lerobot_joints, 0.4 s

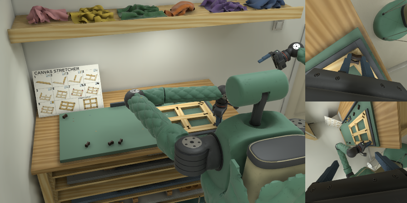R joints 83 83 -66 109 -34 75 -146, 631 -420 360, 3 86 -50, -10 -50 -86, 110. L joints 85 16 -91 114 85 -89 -37, 570 -145 66, -1 0 -100, -70 71 1, 29. Torso joints 582. Base. Camera -743 615 1168, 81 -22 -55, -25 -97 0
{"right_j1.pos": 82.9, "right_j2.pos": 83.3, "right_j3.pos": -66.5, "right_j4.pos": 109.4, "right_j5.pos": -33.9, "right_j6.pos": 74.6, "right_j7.pos": -146.4, "right_grip.pos": 100, "left_j1.pos": 85.2, "left_j2.pos": 16.3, "left_j3.pos": -91.3, "left_j4.pos": 114.4, "left_j5.pos": 84.6, "left_j6.pos": -89.5, "left_j7.pos": -37.1, "left_grip.pos": 26, "t1.pos": 582.4, "forward.pos": 0.0, "left.pos": 0.0, "turn_left.pos": 0.0}

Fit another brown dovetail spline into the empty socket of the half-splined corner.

{"right_j1.pos": 82.9, "right_j2.pos": 83.3, "right_j3.pos": -66.5, "right_j4.pos": 109.4, "right_j5.pos": -33.9, "right_j6.pos": 74.6, "right_j7.pos": -146.4, "right_grip.pos": 100, "left_j1.pos": 84.7, "left_j2.pos": 16.3, "left_j3.pos": -91.7, "left_j4.pos": 114.2, "left_j5.pos": 84.1, "left_j6.pos": -89.2, "left_j7.pos": -37.2, "left_grip.pos": 35, "t1.pos": 582.4, "forward.pos": 0.0, "left.pos": 0.0, "turn_left.pos": 0.0}
